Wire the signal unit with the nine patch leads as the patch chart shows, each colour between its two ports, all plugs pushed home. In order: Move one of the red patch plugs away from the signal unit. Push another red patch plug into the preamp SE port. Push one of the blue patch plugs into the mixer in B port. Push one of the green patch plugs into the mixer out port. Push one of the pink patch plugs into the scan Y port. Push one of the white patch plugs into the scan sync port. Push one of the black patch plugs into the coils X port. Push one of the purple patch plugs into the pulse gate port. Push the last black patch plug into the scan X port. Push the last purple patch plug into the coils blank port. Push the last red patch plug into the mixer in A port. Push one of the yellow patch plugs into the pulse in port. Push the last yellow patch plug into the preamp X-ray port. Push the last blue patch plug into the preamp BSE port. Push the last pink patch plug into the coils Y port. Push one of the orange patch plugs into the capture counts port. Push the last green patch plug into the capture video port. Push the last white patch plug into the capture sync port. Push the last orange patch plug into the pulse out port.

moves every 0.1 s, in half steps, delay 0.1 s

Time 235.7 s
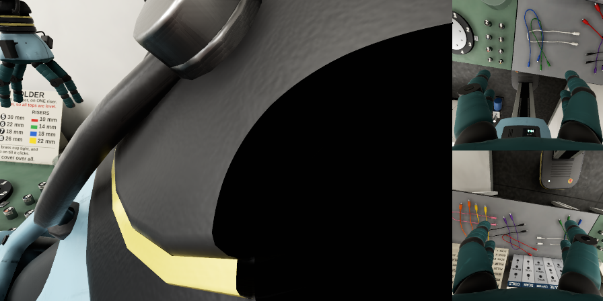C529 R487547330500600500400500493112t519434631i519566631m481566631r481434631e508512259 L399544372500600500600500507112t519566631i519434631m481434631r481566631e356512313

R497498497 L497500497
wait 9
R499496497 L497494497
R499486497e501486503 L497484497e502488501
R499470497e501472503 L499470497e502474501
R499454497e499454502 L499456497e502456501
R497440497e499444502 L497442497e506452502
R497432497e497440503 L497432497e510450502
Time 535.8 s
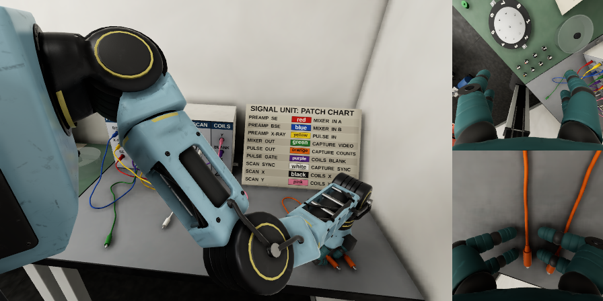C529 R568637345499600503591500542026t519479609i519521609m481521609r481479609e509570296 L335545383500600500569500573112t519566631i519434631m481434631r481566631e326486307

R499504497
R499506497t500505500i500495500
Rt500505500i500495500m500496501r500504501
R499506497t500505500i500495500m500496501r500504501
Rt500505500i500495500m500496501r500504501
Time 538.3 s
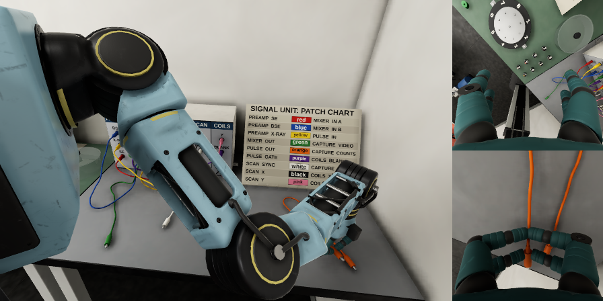C529 R568628345499600503591500542000t519495607i519506608m481511607r481489607e510568294 L335544383500600500569500573112t519566631i519434631m481434631r481566631e326486307

hold
R491494501500492500500
R482486504500480500500
R457474512500454500500
R433462520502430501500e495480466
R409456528502410501500
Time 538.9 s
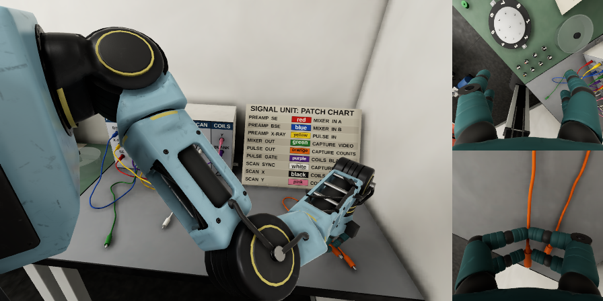C529 R564626346498600503583500555000t519495607i519506608m481511607r481489607e509567291 L335544383500600500569500573112t519566631i519434631m481434631r481566631e326486307

R393456531502402501500
R381458535500398500500
R373462538499398502500e491490478
R370462541499400502500e490502492
R368464545500402504500
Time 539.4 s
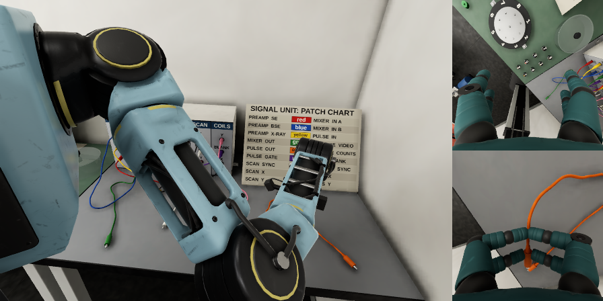C529 R542617353498600501529499596000t519495607i519506608m481511607r481489607e507563284 L335544383500600500569500573112t519566631i519434631m481434631r481566631e326485307

R369464549501404503500
R370466552501404503500
R371466555499402502500
R372466557499402502500
R373468560499400502500
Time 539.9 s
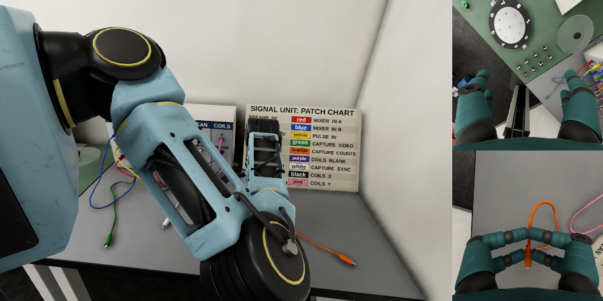C529 R518611363498600500469500595000t519495607i519506608m481511607r481489607e511562287 L335544383500600500569500573112t519566631i519434631m481434631r481566631e326485307

R376468563501400503500
R379470562499400502500e565482618
R381470563502400501500
R378470564500400500500
R375470567501406503500
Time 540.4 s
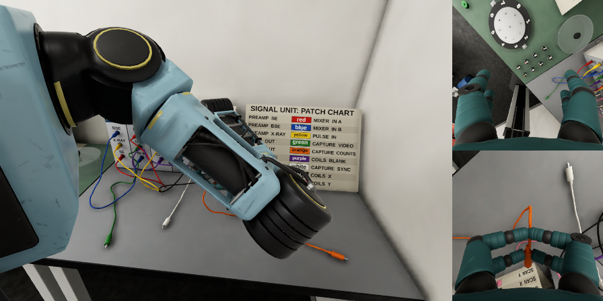C529 R493605376499600498415501552000t519495607i519506608m481511607r481489607e523560307 L335544383500600500569500573112t519566631i519434631m481434631r481566631e326485307

R369468577501430503500e514456693
R369472590501458503500e493442702
R386482607502480501500
R413494619502494501500
R445520627504500501500
